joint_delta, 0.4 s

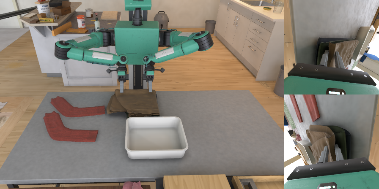R joints 97 31 -109 136 -139 87 18, 493 -81 55, 68 4 -73, -73 -5 -68, 22. L joints 109 26 -121 139 46 -85 35, 477 105 54, 68 6 -73, 73 5 68, 22. Torso joints 508. Base. Camera 1677 80 815, -83 -2 -55, -3 100 1

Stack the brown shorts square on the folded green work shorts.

R500501504502512499498500 L500501504502512503497499 B500500500
